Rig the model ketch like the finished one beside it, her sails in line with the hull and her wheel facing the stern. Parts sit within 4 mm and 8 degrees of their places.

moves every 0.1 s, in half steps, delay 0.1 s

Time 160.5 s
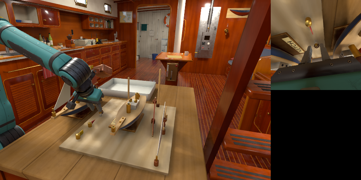C520 R457586415515587548404500529028

R502510507
R505524512
R508542522
R508550528
R506548528
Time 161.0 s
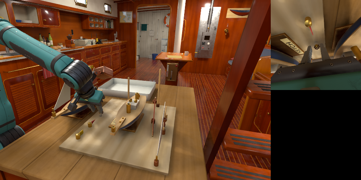C520 R457589417514587548404500529028

R504538524
R501522514
hold
hold
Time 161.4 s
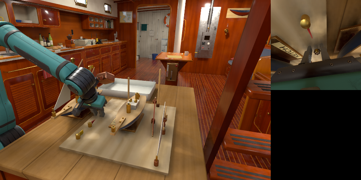C520 R459596421514587548404500529028

hold
R499498502501498498481
hold
hold
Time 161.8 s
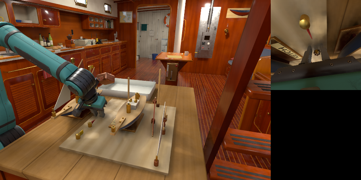C520 R458596421514587548404500529018

R499498502500500500500
hold
R500498500500500500496
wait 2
R497498500
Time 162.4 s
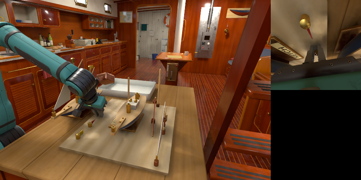C520 R459596421514586548404500528012

hold
hold
hold
R499480502
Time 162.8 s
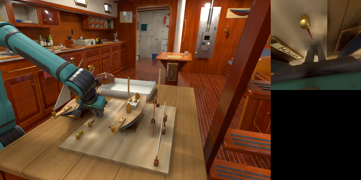C520 R459596421514586548404500528012

R499460502
R499428502
R505404504
R523390513497500500500
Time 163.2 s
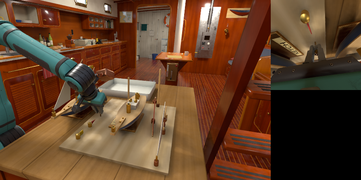C520 R459590421514586548404500528012

R545388527
R572402541
R593418554497498500500
R608436558
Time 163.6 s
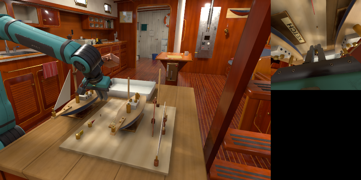C520 R466574425514587547404500528012

R617448560497498500500
R621460558
R625468556497500500500
R624484551
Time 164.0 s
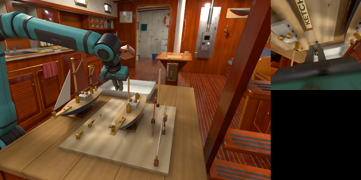C520 R484566434513588545404500527012

R618502545498500499500
R597526533
R570542522
R540546512
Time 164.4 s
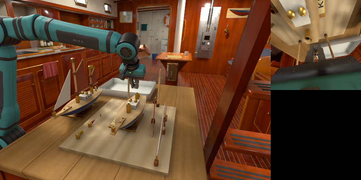C520 R502567440512589544404500527012

R518538507
R506524502
hold
hold
